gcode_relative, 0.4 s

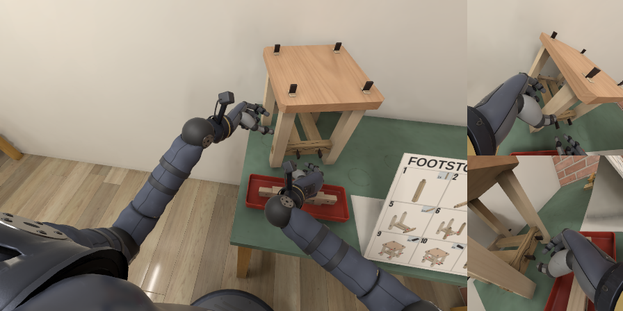R 568 -17 82, 82 35 -46, 40 -92 2, 10, tips 15 29 125, 15 65 125, 6 43 74, -10 40 66, -21 39 60. L 586 113 203, 39 -82 -43, -90 -43 0, 37, tips 15 -11 125, 15 -82 126, 7 -43 74, -10 -40 66, -21 -39 59. Base. Head 22 51. Camera 120 29 629, 58 23 -78, 37 -93 0

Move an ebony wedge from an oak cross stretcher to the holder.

T1 G91 G1 X0.0 Y0.0 Z0.0 A0.0 B0.0 C0.0 S10.0
T2 G91 G1 X14.0 Y-28.8 Z-15.7 A-0.3 B-0.6 C0.0 S36.9
